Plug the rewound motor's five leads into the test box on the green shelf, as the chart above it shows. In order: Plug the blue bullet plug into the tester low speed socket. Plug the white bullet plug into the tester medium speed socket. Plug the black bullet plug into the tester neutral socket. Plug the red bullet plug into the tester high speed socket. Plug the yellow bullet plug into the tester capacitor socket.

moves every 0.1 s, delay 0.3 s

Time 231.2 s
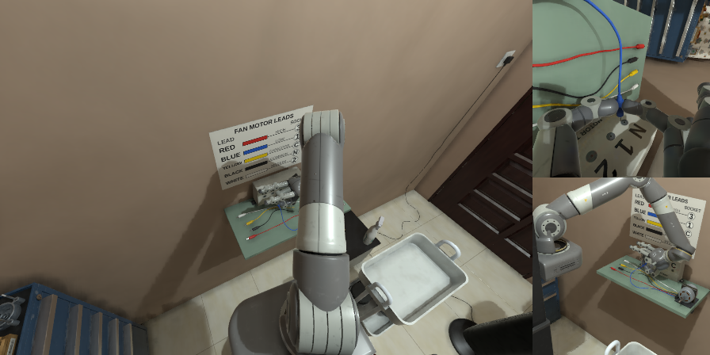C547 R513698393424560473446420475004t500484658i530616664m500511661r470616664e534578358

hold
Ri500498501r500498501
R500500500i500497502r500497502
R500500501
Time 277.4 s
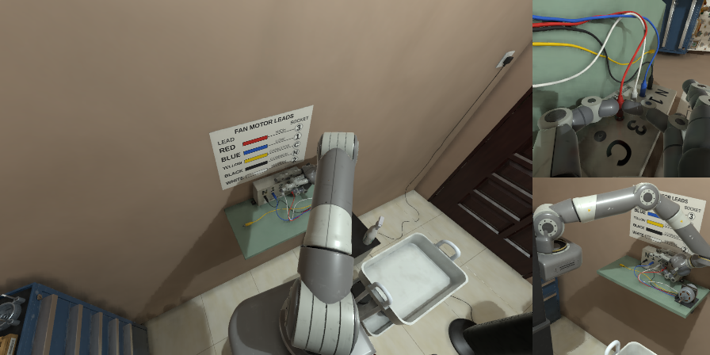C547 R530700412424559472447419475003t500484657i530599674m500511660r470600673e549596363

R497500505
R497499506t500514492i500498501m500477485r500498501
R497499506
R497500506i500497501m500476483r500497501
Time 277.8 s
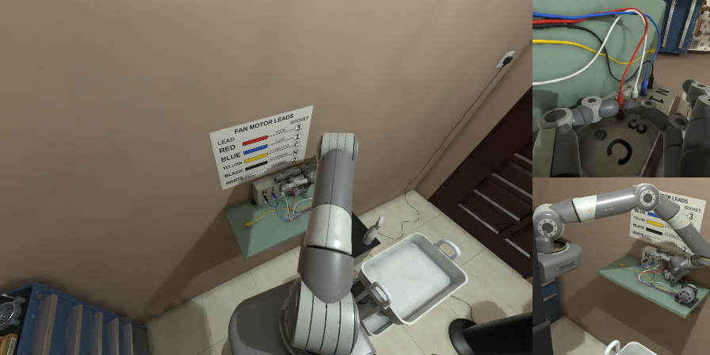C547 R530700413424559472447419475003t500485657i530600674m500511660r470600674e549597363

R498500506
R498499506t500515491i500498501m500475483r500497501
hold
hold
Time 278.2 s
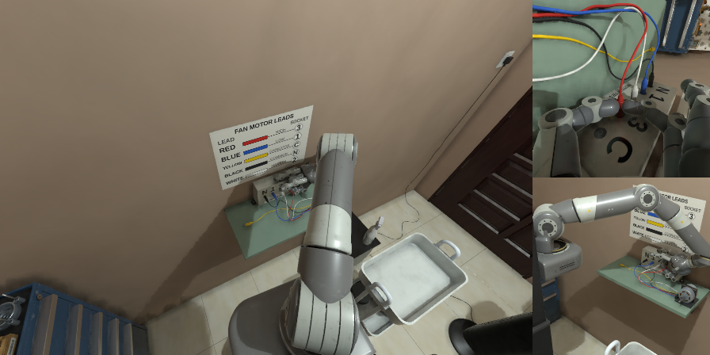C547 R529700414424559472447419475003t500485657i530597675m500511660r470597675e549597364

R499500502
R501500498
R501500497
hold
hold
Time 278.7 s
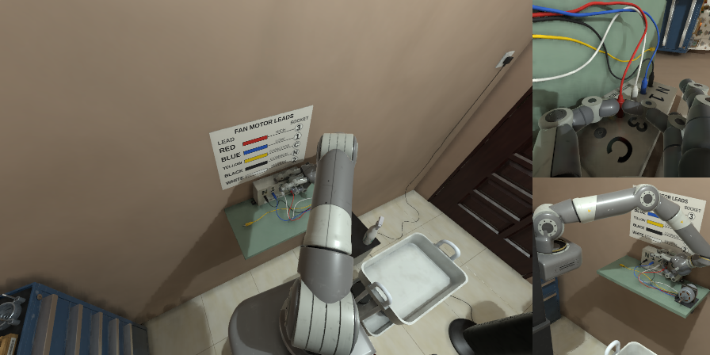C547 R529700414424559473447419475003t500485657i530596676m500511660r470595676e549597363

Rt500511494m500480488
Rt500504498m500493497
Rt500499500m500501500
Rt500498500m500502500
Rt500496499m500503499
Rt500495500m500504500
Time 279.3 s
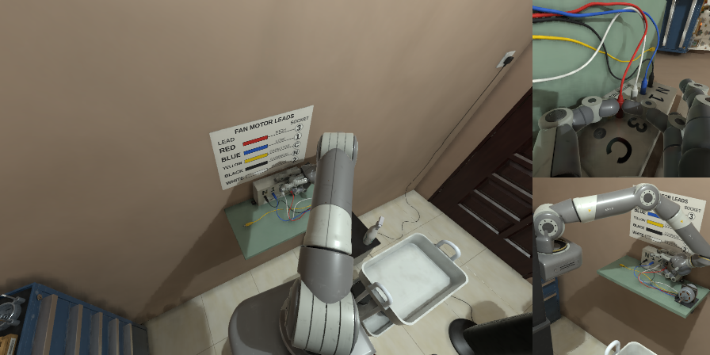C547 R529700413424559473447419475003t500485658i530596676m500511660r470595676e549596363

Rt500493500i500514493m500507499r500513493
Rt500497501i500517491m500506500r500520489
Ri500517490m500504500r500518490
Ri500515490m500501500r500517488
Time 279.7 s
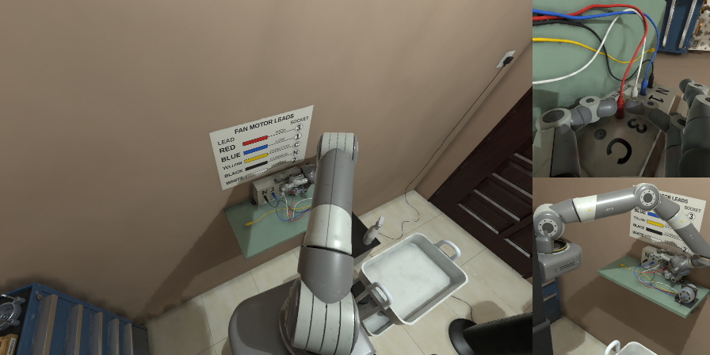C547 R529700413424559473447419475010t500481657i530596676m500514660r470595676e549596363

R501499500t500497500i500512490m500503500r500512491
R502497500t500497500i500510492
R504493499i500506495r500505496
R506486494
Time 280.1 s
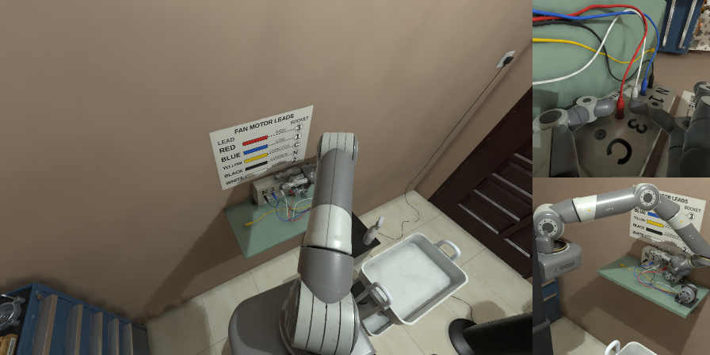C547 R530700413424559473447419475018t500478658i530614666m500520660r470615665e549596363

R507479486500499500500i500501499r500501499
R500474473504494499500
R490473462508488497500e478450484
R480479460511482495500
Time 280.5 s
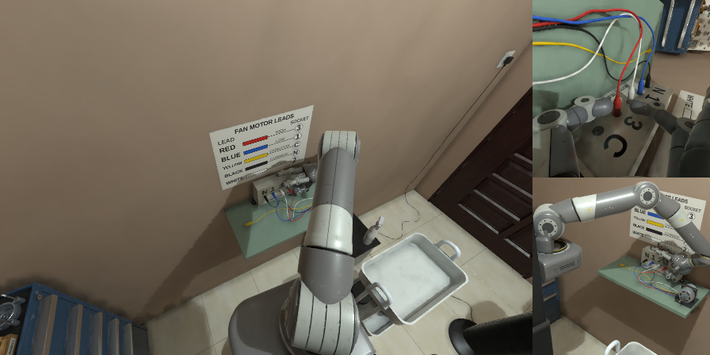C547 R531697412424559473447419475023t500476658i530624657m500522660r470624658e550594362

R474486462514477493500
R470492468515475493500
R468495472516475493500
R467499476516475492500
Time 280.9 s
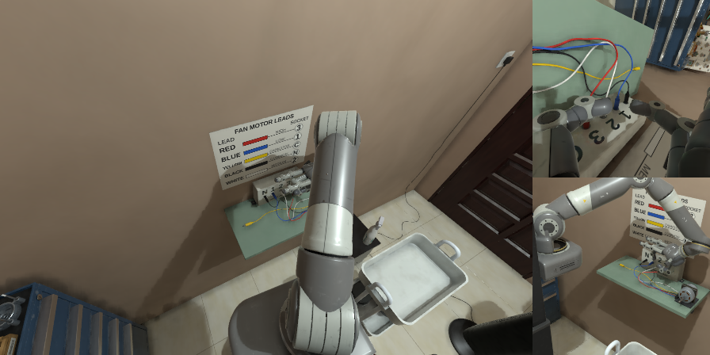C547 R528686397431565468449425458024t500475658i530625657m500522660r470624657e541574356

R466502479516475492500
R465504482516475492500
R465506485515476492500
R465509488516476492500
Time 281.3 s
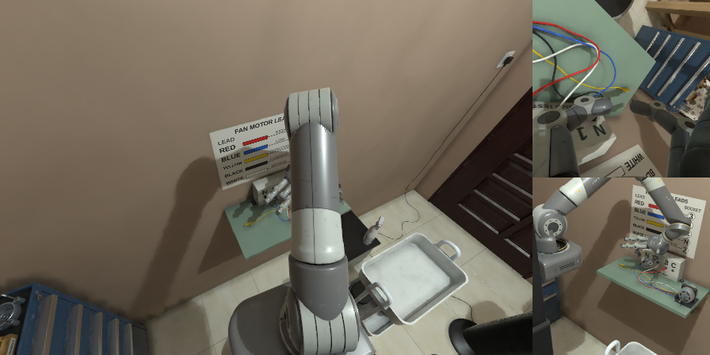C547 R515685384451580465464445425024t500475658i530625657m500522660r470624657e521558346

R465511490516476493500
R465514493516476493500
R466518495516476493500
R470521497515478493500
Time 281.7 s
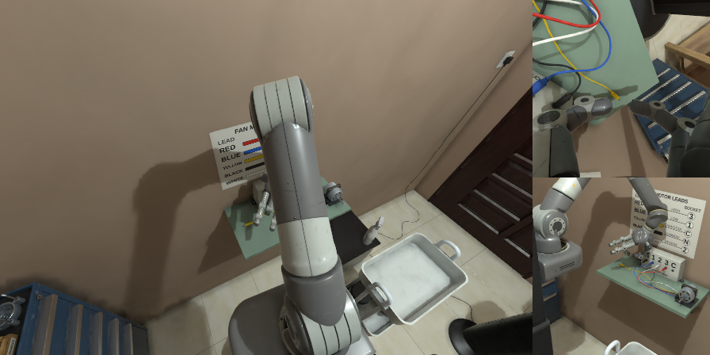C547 R500688378473592472491469405024t500475658i530625657m500522660r470624657e506549334

R475523499514481494500
R485519500509488496500
R494512500504495498500
R499506500
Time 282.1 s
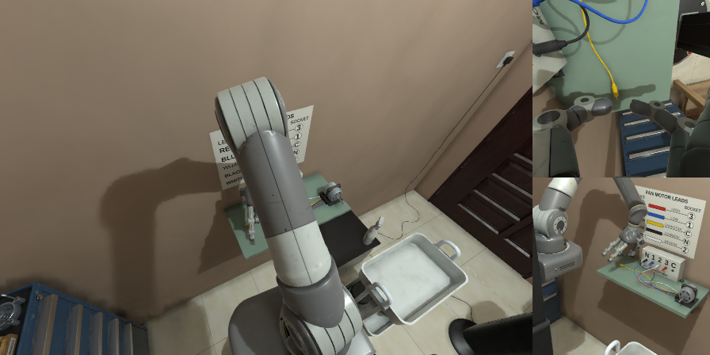C547 R487696376490599488524491403024t500475658i530625657m500522660r470624657e493548326

R500502500
hold
hold
R500506500500498500500t500501500m500499500
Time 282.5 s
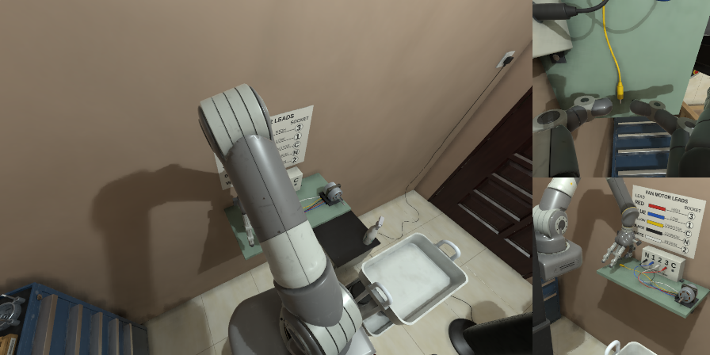C547 R482702376495600495536497407024t500475658i530625657m500522660r470624657e488550325

R500512500500496500500e503506510
R500519500500495500500e503510514
R501522500500495500500e500513515
R500520499e498512513
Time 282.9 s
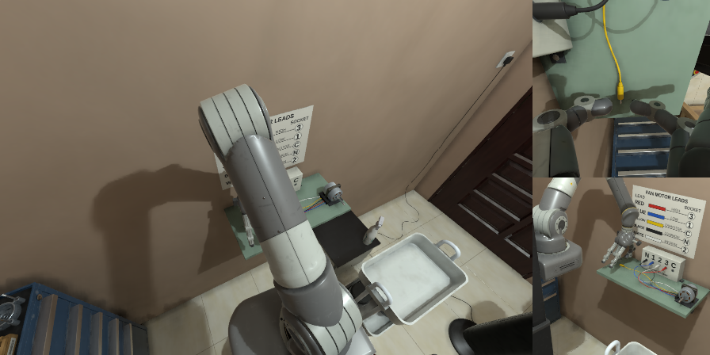C547 R482703376495600495537497407024t500475658i530625657m500522660r470624657e488550326

R500515500t500504500m500496500e499509509
R500510500t500505500m500495500e500506506
R501506500m500495500e500503504
R500502500500499500500t500503500m500495500e500501502
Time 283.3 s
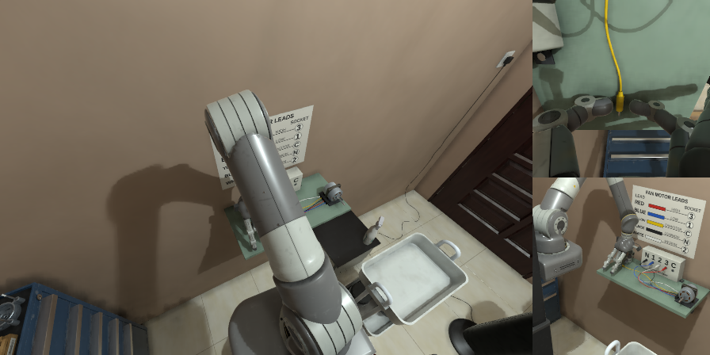C547 R483711375496600495542497409022t500476658i530625657m500522660r470624657e488556332

R501502499500499500500t500503500m500495500e500501501
Rm500495500e500501500
Rt500503500m500495500
Rt500500501m500500501
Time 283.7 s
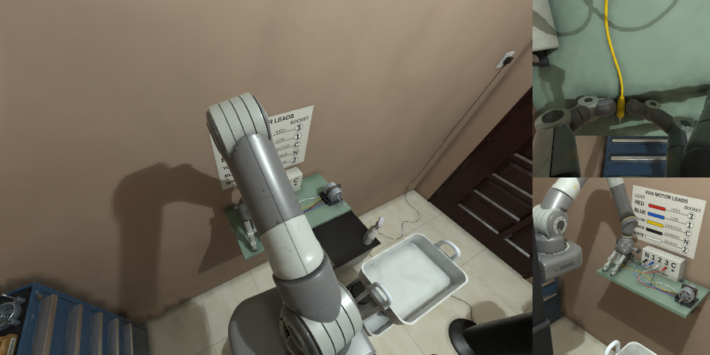C547 R482714376496600495543498410013t500480657i530625657m500516660r470624657e488557334

Rt500504498i500497503m500492496r500497502
Rt500509495i500493506m500484490r500493506
Rt500514491m500477484r500493506
Rt500513493i500492506m500479486r500492506
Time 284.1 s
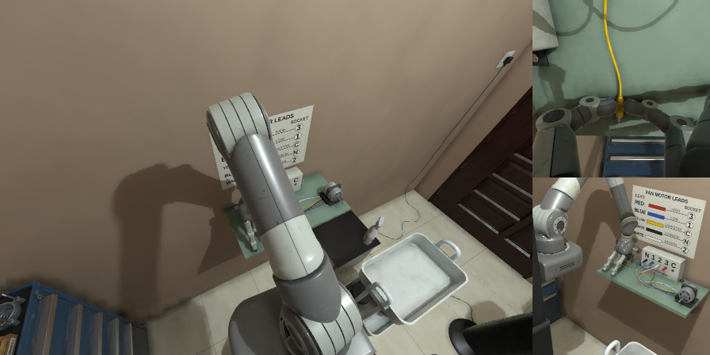C547 R482714376496600496543498410007t500482657i530625657m500512660r470624657e488557334

Rt500514493i500492506m500478487r500492506
Rr500492506
Ri500492506r500492505
Rt500513493i500492506m500480487r500492505
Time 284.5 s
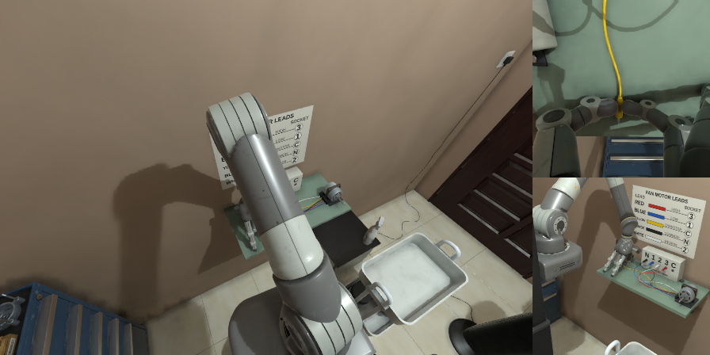C547 R483714376496600495543497410003t500483656i530620661m500510658r470617663e488557334

Rt500511494m500483489r500492505
Rt500509496i500492506m500486492r500492505
R500500500t500506497m500490494r500492505
R501498499t500504498i500494504m500494496r500495503
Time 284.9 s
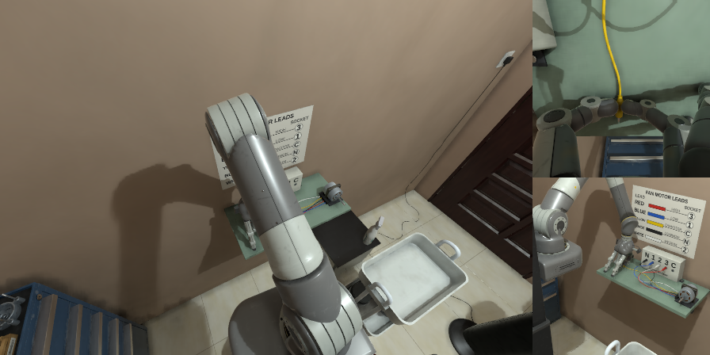C547 R483714376496600494543496410003t500484657i530617664m500510659r470611667e487557334

R503495497t500502499i500498501m500497498r500499500
R506492495i500500499r500504498
R509488492r500507496
R512485490i500503498r500507496
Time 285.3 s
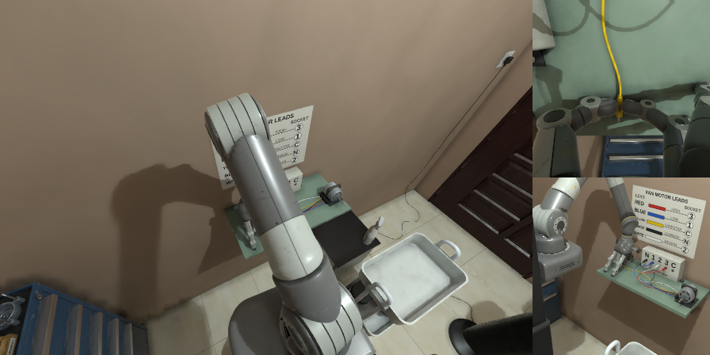C547 R483713375496600494543496410004t500483657i530614666m500510660r470608669e488557333

R516482489499503501500i500503498r500504497
R522480487496506502500
R531477487492511503500
R538476489488517504500
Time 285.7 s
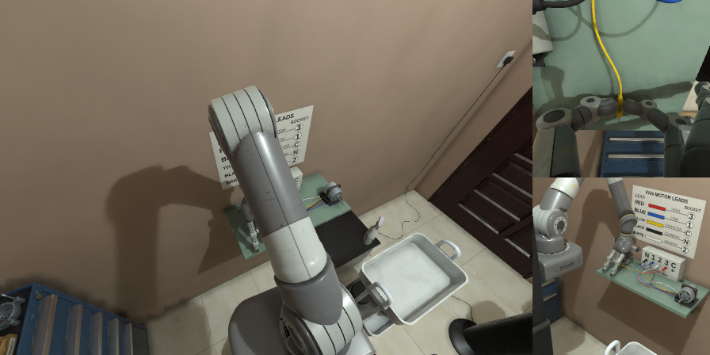C547 R487709372496600495543498410005t500483657i530614665m500511660r470613666e491552330

R538479494486520504500
R538483499485521504500
R535487504485521505500
R534489507485521505500i500501500r500501499
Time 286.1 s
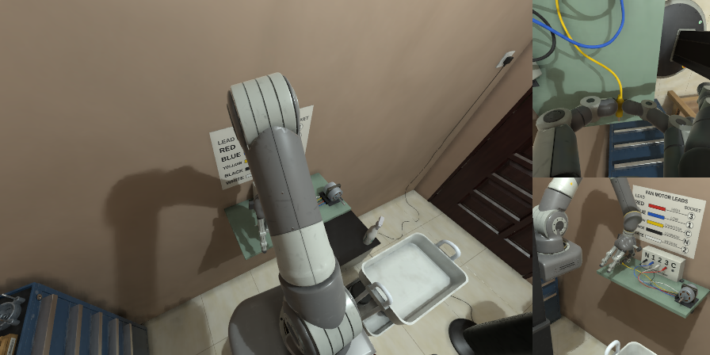C547 R499699366490599486527490404005t500483657i530616664m500511660r470615665e501545327

R533492511485521505500
R530494514485521505500
R528496518485521505500i500502498m500496498
R527498521485521506500
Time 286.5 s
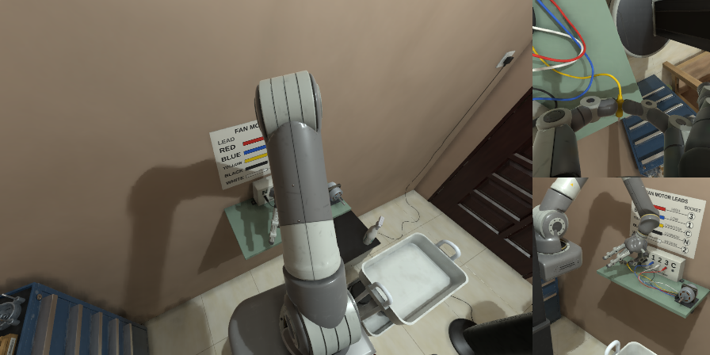C547 R514692367476593471497470405005t500483657i530616664m500511660r470616664e511547333

R525499524486521506500
R524501527486521505500
R522502530486521505500
R520504533486521506500
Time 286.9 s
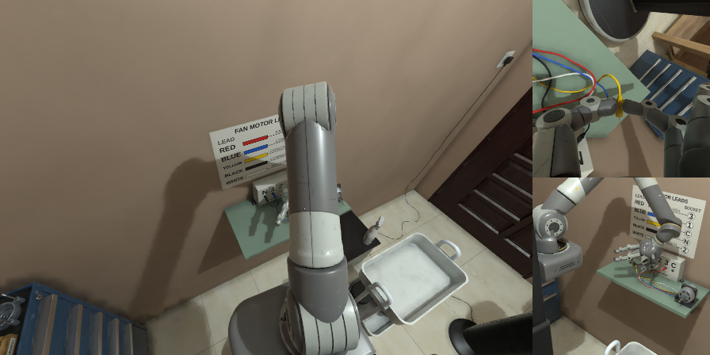C547 R526689374458583462472449419005t500483657i530616664m500511660r470616663e523557345

R518507538486521506500t500504499m500495498
R517510541486521505500t500504498r500499501
R514513542488519504500t500505498i500504497m500494497r500498502
R510515541491516504500m500492496r500497502
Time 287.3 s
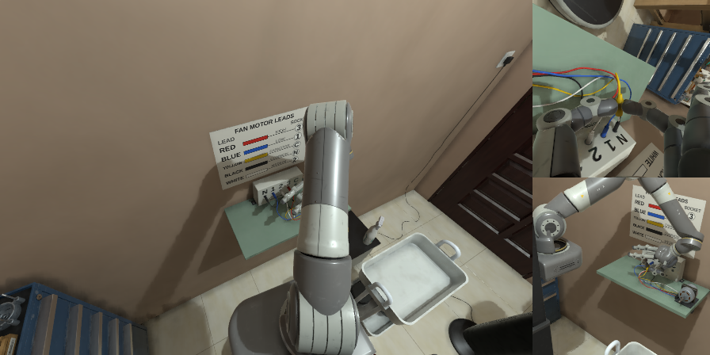C547 R535689387440571462454431444005t500483657i530615665m500511660r470616663e538571354

R505516533495509503500
R501515523t500506497i500501499m500490495r500497502
R499511514500501500500
R499507507t500508496i500498501m500489494r500497502
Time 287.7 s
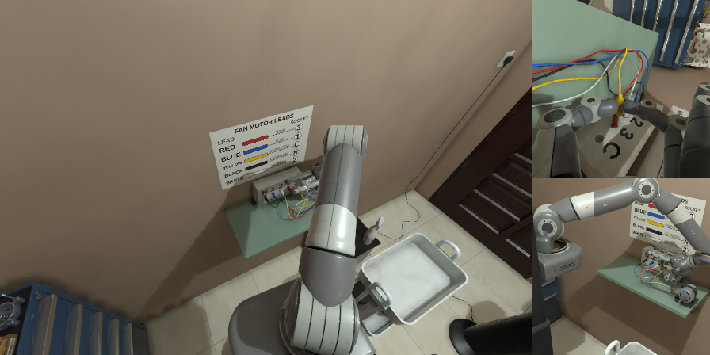C547 R541694405427560468447420472004t500483658i530617664m500511660r470615665e553591360

R499504503501501500500i500497502m500488494
Rt500509495i500496503m500487493r500497502
Ri500494504r500497502
Rm500486492
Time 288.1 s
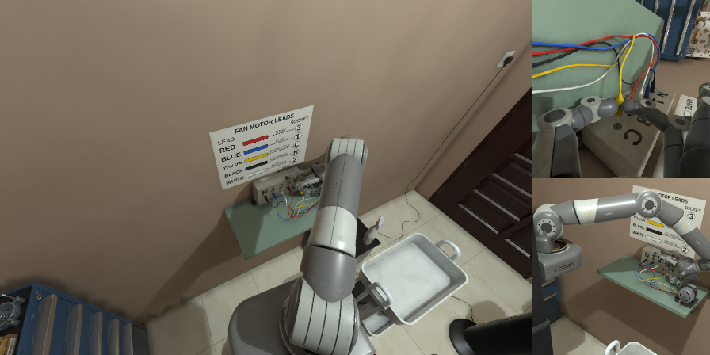C547 R542699412425559468447419475004t500483658i530617663m500511660r470612667e557601362

R500500501t500510494i500496503m500485491r500497502
R499499504i500495503m500484491
R498499506501500500500
R497499507t500511493m500483489r500497502
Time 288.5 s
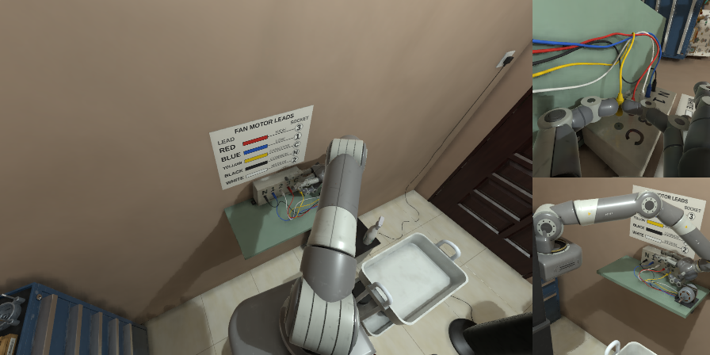C547 R542699412425559469447419475004t500483658i530611667m500511661r470609669e556601362

R497499506t500512493i500497502m500482489
R498500506
R498500506t500513492i500496502m500481487r500497501
R498499507
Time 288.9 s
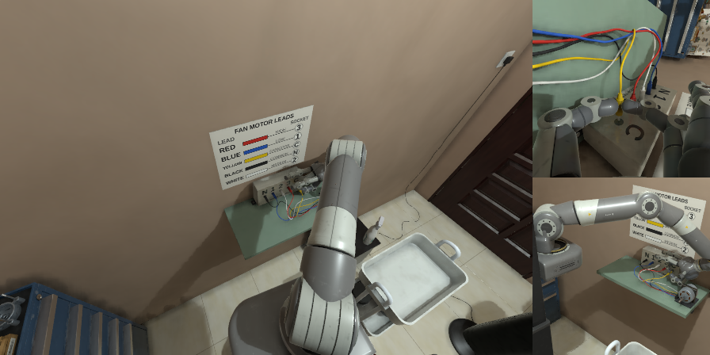C547 R541699414425559470447419474004t500483658i530606670m500511661r470607670e556602362

R498499506i500497501m500479486r500497501
R499499504t500514491i500498501m500478485r500498501
R499499504i500498501r500497502
R499499505i500497501m500477484
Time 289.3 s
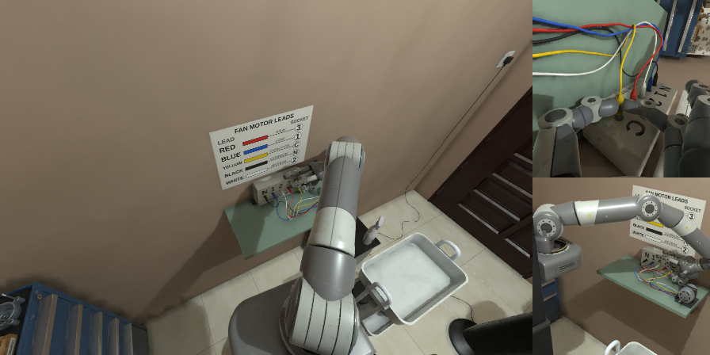C547 R540699417425559470447419474004t500484658i530603673m500511661r470603672e556605363

R498499505
R498499506t500515490i500497502m500476483r500497501
R498499506
R498499506t500516490i500497502m500475482r500497501
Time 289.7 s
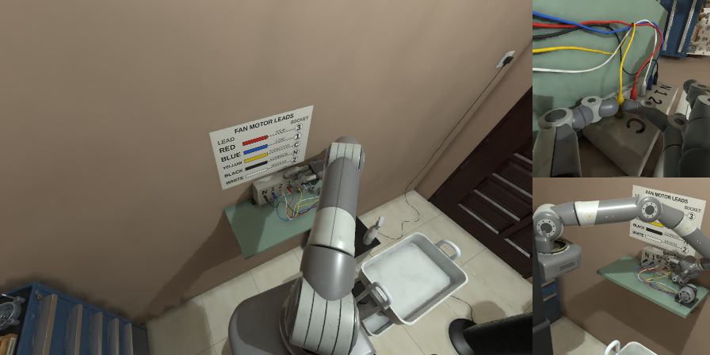C547 R540699418425559469447419474004t500484658i530600674m500511661r470600674e556606363

R498499506
R498499506r500498501
R498499505
R498499506
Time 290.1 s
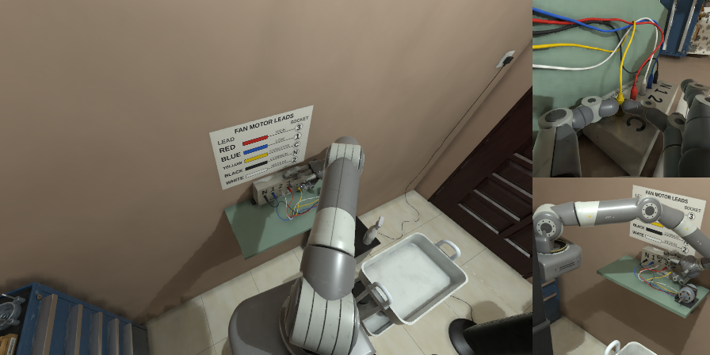C547 R539699418425559469447419474004t500484658i530597675m500511661r470597675e556606363

R497499507
hold
hold
R499499503
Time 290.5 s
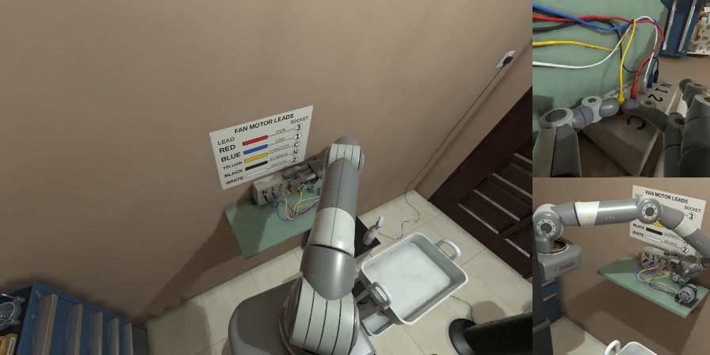C547 R539699419425559469447419474004t500484658i530596676m500511661r470595676e556607364

R501499500
R501499499
hold
hold
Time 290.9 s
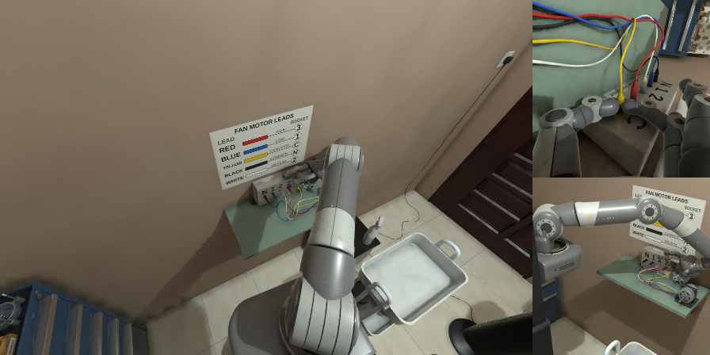C547 R539699419425559470447419474004t500484659i530596676m500511661r470595676e556607363

R501499499
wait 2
R501499498500499500500t500508495m500486492
Rt500500499m500499500
Rt500498500m500502500
